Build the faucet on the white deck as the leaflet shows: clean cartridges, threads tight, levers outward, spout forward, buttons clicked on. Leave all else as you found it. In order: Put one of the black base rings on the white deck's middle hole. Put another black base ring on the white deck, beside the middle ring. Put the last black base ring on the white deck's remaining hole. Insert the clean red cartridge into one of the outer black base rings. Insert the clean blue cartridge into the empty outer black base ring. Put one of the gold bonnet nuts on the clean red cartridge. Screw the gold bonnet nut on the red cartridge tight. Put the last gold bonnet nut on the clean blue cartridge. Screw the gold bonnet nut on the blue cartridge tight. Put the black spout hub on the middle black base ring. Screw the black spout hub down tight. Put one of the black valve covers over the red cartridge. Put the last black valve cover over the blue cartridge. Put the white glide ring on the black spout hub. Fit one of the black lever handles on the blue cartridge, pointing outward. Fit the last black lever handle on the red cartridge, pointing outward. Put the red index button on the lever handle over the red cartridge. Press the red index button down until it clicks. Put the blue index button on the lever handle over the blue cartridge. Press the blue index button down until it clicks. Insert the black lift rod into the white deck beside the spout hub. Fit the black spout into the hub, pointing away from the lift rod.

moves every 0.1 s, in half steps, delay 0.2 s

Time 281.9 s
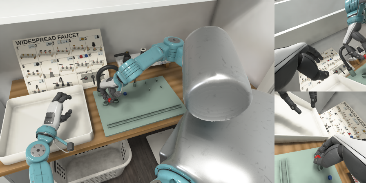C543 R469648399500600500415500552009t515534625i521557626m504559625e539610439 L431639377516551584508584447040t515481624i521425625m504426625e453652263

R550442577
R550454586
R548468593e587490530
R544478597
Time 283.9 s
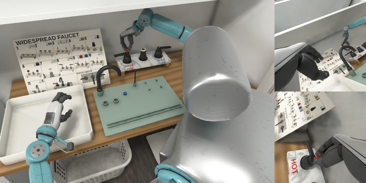C543 R485638487500600500415500552009t516534625i521557626m504559625e573607452 L431639378516552584508584447040t515481624i521425625m504426625e453652263

hold
hold
R499502499501500501500
R497502497500500503500
R499506496500500503500
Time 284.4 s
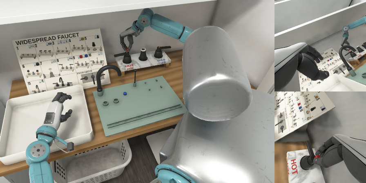C543 R485638487500600500415500552009t516534625i521557626m504559625e572608452 L431639378516552584508584447040t515481624i521425625m504426625e453652263

R500510497500500503500
R500514500
R500514500
R500510500
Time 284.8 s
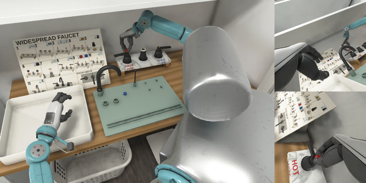C543 R485639486498600500415498552009t516534625i521557626m504559625e574609452 L431639378516551584508584447040t515481624i521425625m504426625e453652263

hold
hold
Rt501511497i500493498m500496499
R500500500500498500500t500504499i500498499m500499499
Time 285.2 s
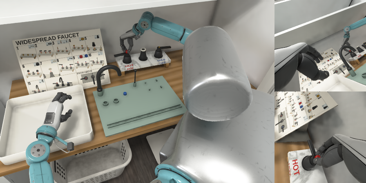C543 R485641486498600500415498552009t516534625i521557626m504559625e574609452 L431639378516551584508584447040t515481624i521425625m504426625e453652263

Rt500499500i500501500m500501500
R500498500500500500500t500499500m500501500
R500486500500502497500t500498500i500501500m500502500
R501474499499502496500t500498500i500502500m500502500
